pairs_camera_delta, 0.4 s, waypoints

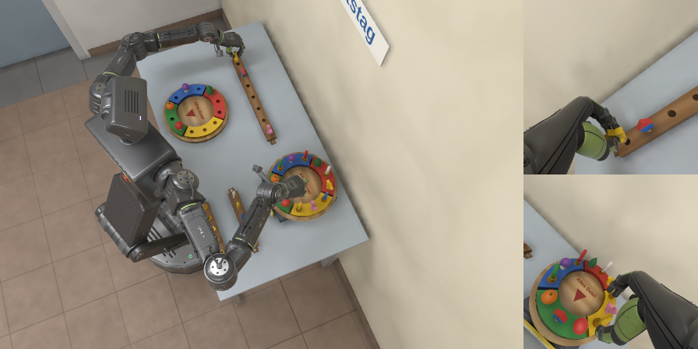R 109 58 1560, 4 33 94, 84 -53 15, 60, tips 15 9 125, 24 84 126, 6 84 125, -10 40 66, -21 39 60. L -115 -543 1921, 5 33 94, -93 37 -8, 7, tips 15 -33 124, 24 -55 125, 7 -57 125, -10 -40 61, -21 -39 55. Base. Camera 1712, 1 -36 -93

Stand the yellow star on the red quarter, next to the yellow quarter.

R: position x=+0 y=+0 z=+0 rotation rx=+0.1 ry=+0.1 rz=+0.0 grip=+1 thumb thumb_x=+0 thumb_y=+0 thumb_z=+0 index index_x=+0 index_y=+0 index_z=+0 middle middle_x=+0 middle_y=+1 middle_z=+0 ring ring_x=+0 ring_y=+0 ring_z=-1 little little_x=+0 little_y=+0 little_z=+0 | L: position x=-24 y=+67 z=-64 rotation rx=-0.2 ry=-0.5 rz=-0.7 grip=-7 thumb thumb_x=+1 thumb_y=-15 thumb_z=-5 index index_x=-2 index_y=+8 index_z=-3 middle middle_x=-1 middle_y=+7 middle_z=-3 ring ring_x=+0 ring_y=-1 ring_z=-3 little little_x=+0 little_y=+0 little_z=-2 | base forward=+0 left=+0 turn_left=+0.0
